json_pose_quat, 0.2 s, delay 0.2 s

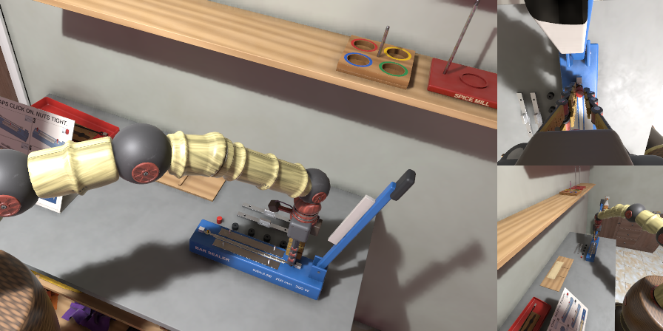R 579 -580 105, 0 0 -100, -100 -8 0, 15. Base. Camera -146 -684 1081, 69 25 -68, 42 -90 9
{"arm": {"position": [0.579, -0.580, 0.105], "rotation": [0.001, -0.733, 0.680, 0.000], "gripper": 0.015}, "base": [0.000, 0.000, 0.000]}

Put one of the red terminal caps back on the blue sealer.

{"arm": {"position": [0.579, -0.581, 0.103], "rotation": [0.000, -0.733, 0.680, 0.001], "gripper": 0.007}}
